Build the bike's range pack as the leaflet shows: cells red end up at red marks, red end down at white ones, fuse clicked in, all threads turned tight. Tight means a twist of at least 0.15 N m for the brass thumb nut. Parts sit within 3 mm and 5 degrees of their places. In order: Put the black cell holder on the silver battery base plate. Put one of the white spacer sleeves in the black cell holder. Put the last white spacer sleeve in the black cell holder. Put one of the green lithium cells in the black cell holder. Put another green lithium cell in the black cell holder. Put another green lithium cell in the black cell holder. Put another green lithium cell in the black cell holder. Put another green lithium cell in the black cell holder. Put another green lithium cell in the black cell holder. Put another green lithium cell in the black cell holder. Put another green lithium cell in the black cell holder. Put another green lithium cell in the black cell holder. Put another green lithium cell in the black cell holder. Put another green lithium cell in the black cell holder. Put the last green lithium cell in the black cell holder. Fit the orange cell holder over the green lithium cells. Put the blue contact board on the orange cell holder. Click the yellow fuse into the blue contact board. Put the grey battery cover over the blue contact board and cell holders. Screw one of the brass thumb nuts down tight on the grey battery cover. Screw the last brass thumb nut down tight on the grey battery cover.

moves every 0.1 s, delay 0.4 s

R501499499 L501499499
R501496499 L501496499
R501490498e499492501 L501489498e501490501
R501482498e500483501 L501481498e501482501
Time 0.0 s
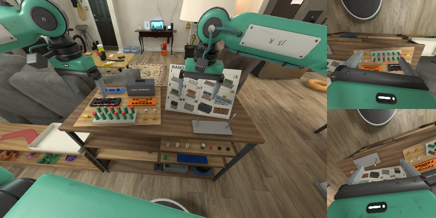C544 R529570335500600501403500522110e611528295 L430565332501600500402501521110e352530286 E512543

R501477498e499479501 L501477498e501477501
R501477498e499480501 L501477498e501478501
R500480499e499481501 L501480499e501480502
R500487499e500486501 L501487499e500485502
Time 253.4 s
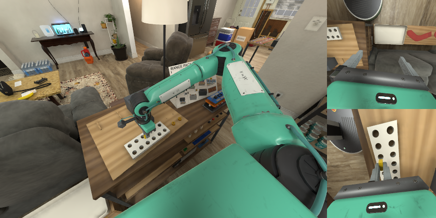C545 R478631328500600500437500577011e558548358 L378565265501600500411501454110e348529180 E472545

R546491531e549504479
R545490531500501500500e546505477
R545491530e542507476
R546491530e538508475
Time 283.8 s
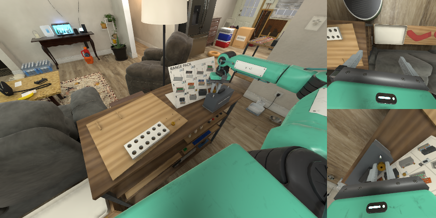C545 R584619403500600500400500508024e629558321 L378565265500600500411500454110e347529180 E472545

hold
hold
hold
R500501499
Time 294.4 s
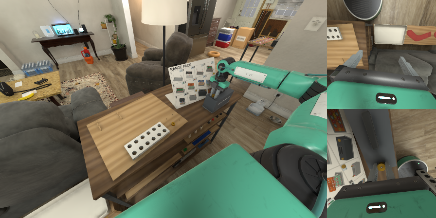C545 R583625398500600500543500410022e631561319 L378566265500600500411500454110e347529180 E472545

R500499499500531500500
R500499499500510500500
hold
hold
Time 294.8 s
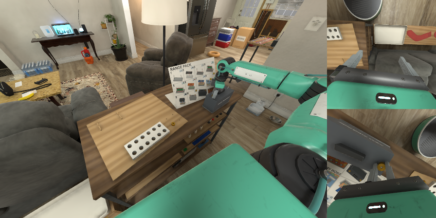C545 R584625398500600500462500407022e631561319 L378566265500600500411500454110e347529180 E472545

R500499499500499500510
R500499499500495500500
R500499499500476500500
R500499498500456500500
R500498498500447500500
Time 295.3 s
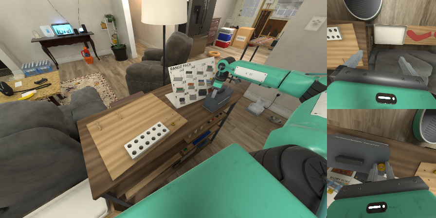C545 R583625398500600500446500416022e631560319 L378565265500600500411500454110e347529179 E472545

R500498499500446500500
R500499499500445500500
R500499499501445500500
R500499499501445500500e499497501
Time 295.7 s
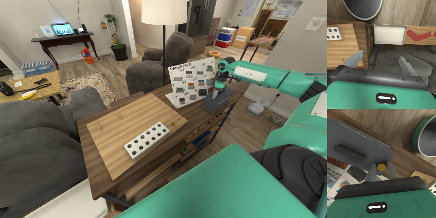C545 R583625398500600500479500402032e631560319 L378565265500600500411500454110e347529179 E472545

R500499499500446500500 Le499502502
R499498499500445501500e498499502
R500499499500445501500
R500498499501446500500
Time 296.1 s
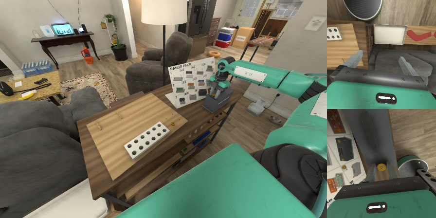C545 R583625398500600500559500419032e631561319 L378566265500600500411500454110e347529179 E472545

R501500498501445500500
R500499499500446500500
R500499499500446500500
R500498499500445500500e499497502 Le501499501
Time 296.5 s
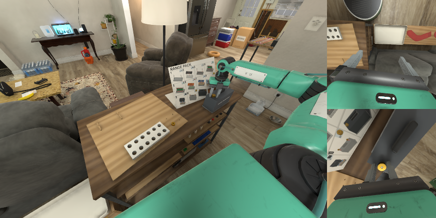C545 R583625398500600500599500489032e631561319 L378566265500600500411500454110e347529180 E472545

R500498499500445501500
R499498499501446501500
R500500498500445500500
R500499499500445500500
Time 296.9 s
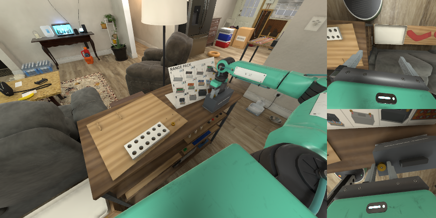C545 R583625398500600500575500566032e631561319 L378566265500600500411500454110e347530180 E472545

R500499499500445500500
R500499499501445500500
R500499499500445500500e498498501
R500499499500446500500
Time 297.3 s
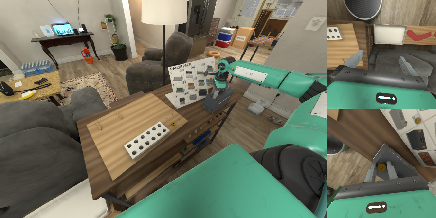C545 R583625398500600500502500600032e631560319 L378565265500600500411501454110e347529180 E472545

R500498499500446501500
R500499499500446500500
R500499499500449500482
R500498499500469500500
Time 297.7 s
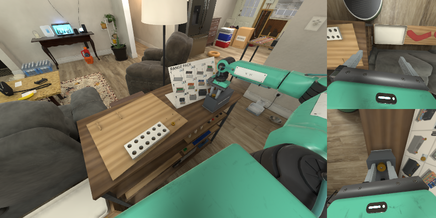C545 R583625398500600500427500569032e631561319 L378566265500600500411500454110e347529180 E472545

R500499499500495500500
R500499499500523500500e499496501 Le500500501
R500499499500544500500
R500499499500553500500
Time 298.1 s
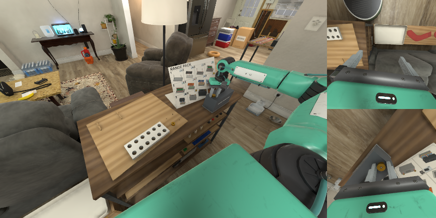C545 R584625398500600500400500495024e631561319 L378566265500600500411500454110e347529179 E472545

R500499499500555500500
R500499499500555500500
R500499499500555500500
R500499499500555499500
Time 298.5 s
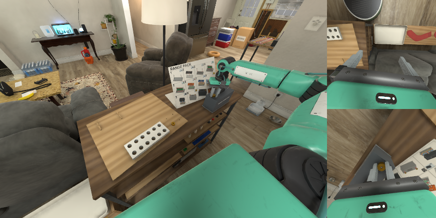C545 R584625398500600500402500521022e631560319 L378566265500600500411501454110e347529180 E472545

R500499499499555500500
R499499499499555500500e497498502
R500499499500555500500
R500499499500554500500
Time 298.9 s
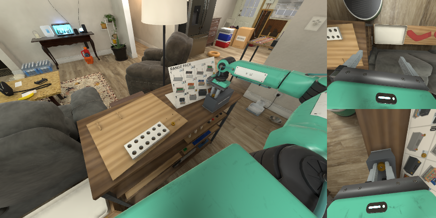C545 R584625398500600500450500586022e631561319 L378565265500600500411500454110e347529180 E472545

R500499499500555500500
R500499499499555500500
R500499499499555500500e497497502
R500499499499554500500
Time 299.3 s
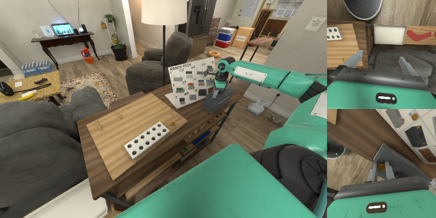C545 R583625398500600500530500595022e631561319 L378566265500600500411500454110e347529180 E472545

R500499499500555500500
R500499499500555500500
R500499499499555500500
R500499499499555500500
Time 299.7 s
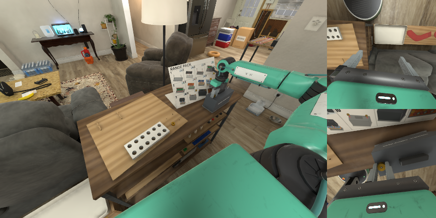C545 R584625398500600500591500541022e631561319 L378566265500600500411500454110e347529180 E472545

R500499499499555500500
R500499499500555500500e498497502 Le501499501
R500499499500555499500
R500499499499555499500
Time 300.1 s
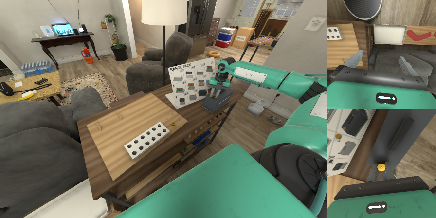C545 R584625398500600500592500461022e631561319 L378566265500600500411500454110e347529180 E472545

R500499499499554500500
R500499499500554500500
R500499499500551500500
R500499499499532500500
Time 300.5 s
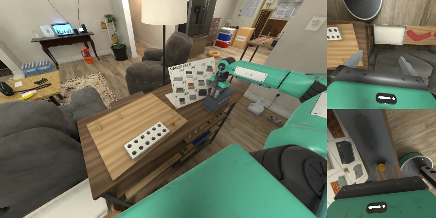C545 R583625398500600500542501409022e631560319 L378566265500600500411500454110e348529179 E472545

hold
R500499499500502500500
hold
hold
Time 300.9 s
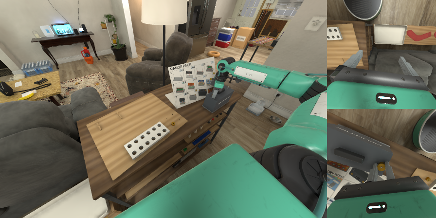C545 R583625398500600500454500411022e631561319 L378566265500600500411500454110e348529179 E472545

R500499499500499500510
R500499499500494500500
R500499499500475500500
R500499499500456500500
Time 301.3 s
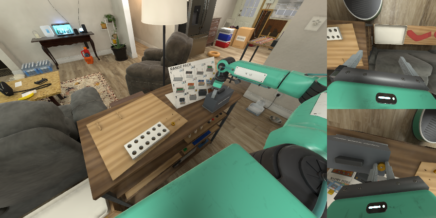C545 R583625398500600500445500416022e631561319 L378566265500600500411500454110e348529179 E472545

R500499499500447500500e498497501
R500498499500445500500 Le499502503
R500498499501445501500
R500499498500446501500e498499501
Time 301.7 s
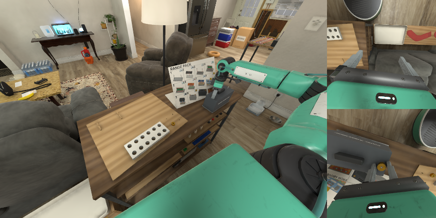C545 R583625398500600500460500408032e631561319 L378566265500600500411500454110e348529179 E472545

R500499498500446500500
R499499499501445500500
R500499499501445500500
R500498499501445500500
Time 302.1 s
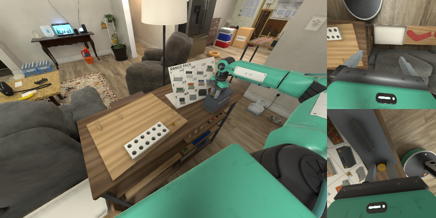C545 R584625398500600500540500408032e631561319 L378566265500600500411500454110e347529180 E472545

R500499499500445500500
R500499499500446500500
R500499499500445500500e499497501 Le501499501
R500499499500445501500
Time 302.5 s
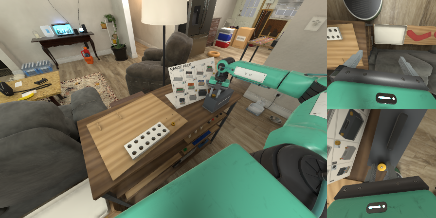C545 R583625398500600500595500467032e631561319 L378566265500600500411500454110e347530180 E472545

R500498499500446501500
R500499498500445500500
R500499499501446500500
R500499499501446500500
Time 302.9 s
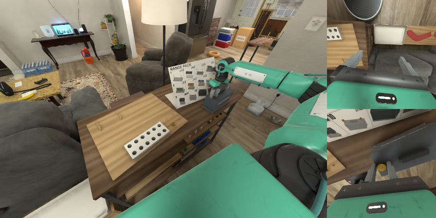C545 R583625398500600500588500548032e631560319 L378566265500600500411500454110e347529179 E472545

R500499499500445500500
R500498499500445500500e497498502
R500499499500446500500
R500499499500446501500
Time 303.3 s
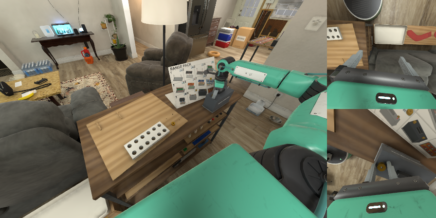C545 R583625398500600500524500597032e631560319 L378565265500600500411500454110e347529179 E472545

R500499498500445500500
R500498499500445500500
R500499499500446500500e498498502
R500499499500450500482
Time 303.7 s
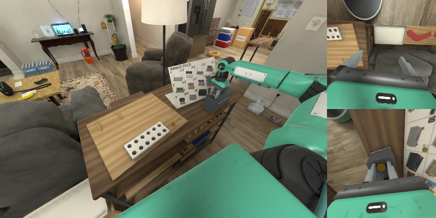C545 R583625398500600500444500583032e631560319 L378566265500600500411500454110e347529179 E472545

R500499499500469500500
R500499499500494500500
R500499499500523500500
R500499499500545500500
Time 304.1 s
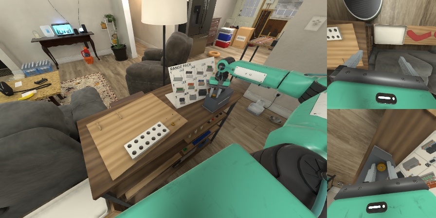C545 R583625398500600500403500525032e631561319 L378566265500600500411500454110e347529179 E472545

R500499499500553500500
R500499499500554500500
R500499499500555500500e499497501 Le501499501
R500499499500555500500
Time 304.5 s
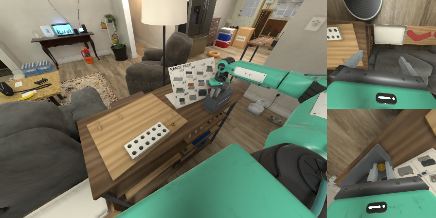C545 R584625398500600500400500502023e631561319 L378566265500600500411500454110e347529180 E472545

R500499499500555499500
R500499499500554499500
R500499499500554500500
R500499499500555500500
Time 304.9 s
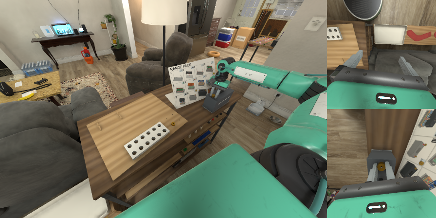C545 R584625398500600500426500567023e631561319 L378566265500600500411500454110e347529179 E472545

R500499499500555500500
R500499499500555500500
R500499499499554500500e497497502
R500499499499555500500 Le498503501
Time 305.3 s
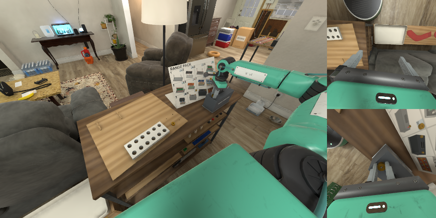C545 R584625398500600500510500599022e631561319 L378565265500600500411500454110e348529179 E472545

R500499499500555500500
R500499499500554500500
R500499499500555500500
R500499499499555500500e497497502
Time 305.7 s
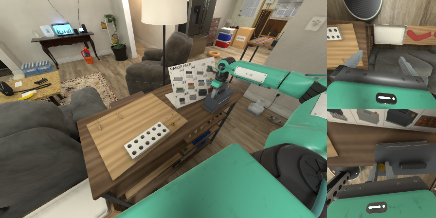C545 R584625398500600500580500560022e631561319 L378566265500600500411500454110e348529179 E472545

R500499499499555500500
R500499499500554500500
R500499499500555500500
R500499499499555500500
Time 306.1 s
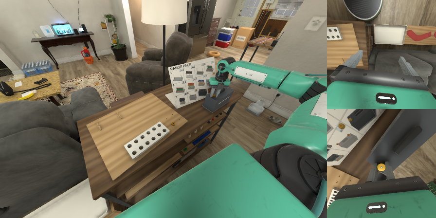C545 R584625398500600500598500481022e631561319 L378566265500600500411500454110e347529180 E472545

R500499499499555500500
R500499499499554499500
R500499499499554499500e498496503 Le501499501
R500499499499551500500
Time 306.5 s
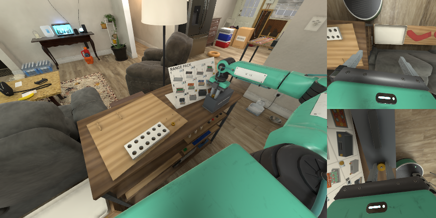C545 R584625398500600500552501414022e631561318 L378566265500600500411500454110e347530180 E472545

R500499499500532500500
R500499499500511500500
hold
hold
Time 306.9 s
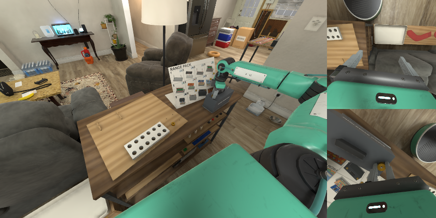C545 R583625398500600500472500404022e631560319 L378566265500600500411500454110e347529180 E472545

R500499499500499500510
R500499499500494500500
R500499499500476500500
R500499499500456500500
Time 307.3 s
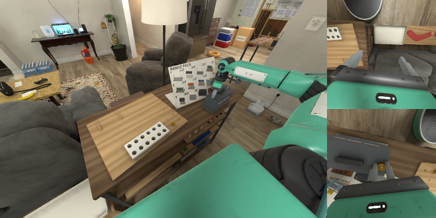C545 R583625398500600500446500416022e631560319 L378565265500600500411500454110e347529180 E472545

R500499499500447500500
R500498499500445500500
R500499498500445500500
R500499499501445501500
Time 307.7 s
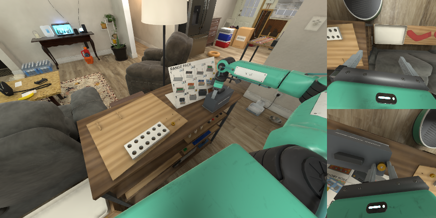C545 R583625398500600500461500408032e631560319 L378566265500600500411500454110e347529180 E472545

R500499499501446500500e499497501
R500498499500446500500
R499498499500445500500
R500500499500445500500
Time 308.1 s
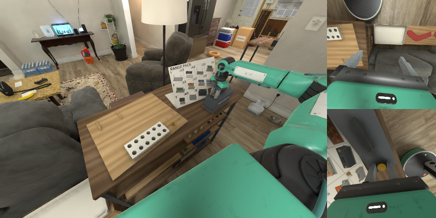C545 R583625398500600500541500409032e631561319 L378566265500600500411500454110e347529180 E472545

R500499498501446500500
R500499499501446501500
R501499499500446501500
R500499499500445500500
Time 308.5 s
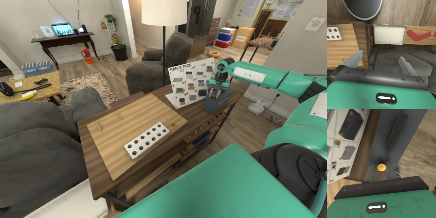C545 R583626398500600500595500468032e631561319 L378567265500600500411500454110e347529179 E472545

R500498499501445500500e499497502 Le501499501
R500499499500445500500
R500498499500445500500
R500499498500445500500
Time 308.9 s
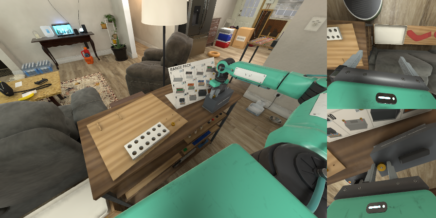C545 R584626398500600500588500548032e631562319 L378566265500600500411500454110e347529179 E472545

R500499499500445501500
R500499499500446501500
R500499499501446500500
R500498499501445500500
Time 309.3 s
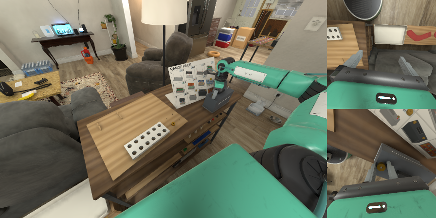C545 R583625398500600500523500597032e631560319 L378566265500600500411501454110e347529179 E472545

R500499498500445500500e498497502 Le500500501
R500499499500446500500
R500498499500446500500
R500499499500449500500
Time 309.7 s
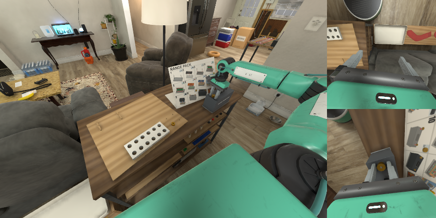C545 R583625398500600500443500582032e631561319 L378566265500600500411500454110e347529179 E472545

R500499499500468500500
hold
hold
R500499499500500500500
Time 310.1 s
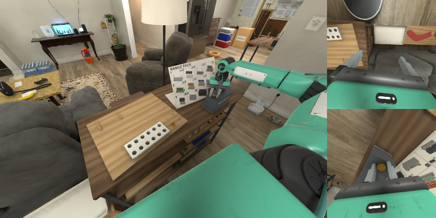C545 R584625398500600500401500514032e631560319 L378566265500600500411501454110e348529179 E472545

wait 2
R500498499501501500482
R500498499501505500500
R500499499500523500500
R500499499500541500500
